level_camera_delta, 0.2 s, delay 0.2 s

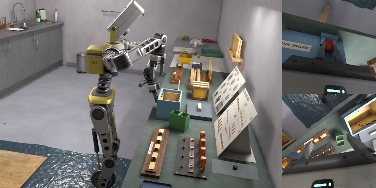R 122 482 1684, 0 100 0, 51 0 86, 110. L 157 741 1958, 31 95 -6, 19 0 98, 22. Base. Camera 810, 2 34 94, 100 -6 0

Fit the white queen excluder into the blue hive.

L501440503501486503500 B500500500
